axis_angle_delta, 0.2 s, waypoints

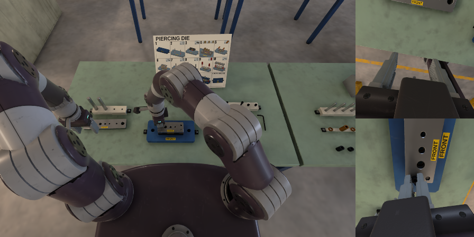R 411 87 943, 0 0 -100, -98 -20 0, 11. L 328 378 1054, -1 0 -100, 0 -100 0, 63. Base. Head -1 61. Camera 7 3 1726, 48 -1 -88, -1 -100 0

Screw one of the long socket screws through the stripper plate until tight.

right position: 0.0 -0.1 -0.1; rotation: 0.00 0.00 -1.00 28.5; gripper: 0.0
left position: 0.0 0.0 0.0
base: 0.0 0.0 0.0
head: -0.1 0.0
